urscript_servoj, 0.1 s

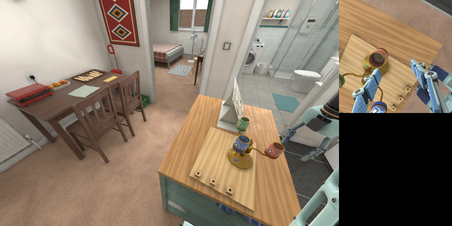R joints 10 21 -14 92 6 68 23, 494 -176 1077, 1 1 -100, -75 -66 -1, 73. Torso joints 361. Base. Camera -3 171 1509, 71 33 -63, 42 -91 0
servoj([0.1823, 0.3732, -0.2432, 1.6008, 0.1083, 1.1796, 0.4042])
rq_move(120)
set_torso([0.361])
set_base([0.000, 0.000, 0.0000])

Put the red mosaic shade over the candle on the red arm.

servoj([0.2186, 0.2590, -0.2699, 1.7235, 0.0797, 1.1752, 0.3439])
rq_move(46)
set_base([0.000, 0.000, 0.0001])
